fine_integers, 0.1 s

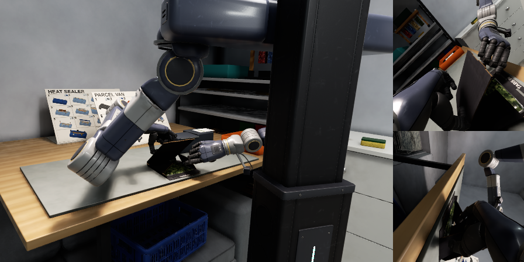R 382 85 43, 71 51 -49, -51 85 13, 26, tips 15 19 124, 15 76 125, 7 44 74, -10 40 66, -21 39 60. L 446 174 77, 13 -31 -94, -30 89 -33, 26, tips 19 -18 106, 16 -75 108, 6 -43 74, -10 -40 66, -21 -39 60. Base. Camera -546 366 363, 93 -30 -20, -30 -95 4
38177,8533,4341,-4903,20585,4639,2615,1491,1860,12440,1528,7568,12522,652,4381,7449,-970,3994,6616,-2115,3888,5967,44592,17381,7653,-4947,29848,-5014,2600,1899,-1845,10593,1643,-7541,10755,634,-4348,7437,-955,-4000,6576,-2122,-3897,5961,0,0,0

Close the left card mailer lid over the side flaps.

38210,9407,4332,-4890,20473,4681,2612,1504,1858,12441,1531,7574,12520,651,4382,7459,-974,3984,6612,-2091,3886,5967,44552,17348,7605,-4958,29824,-5049,2617,1955,-1660,10488,1652,-7494,10749,636,-4350,7447,-960,-4007,6532,-2102,-3898,5970,-7,-1,2
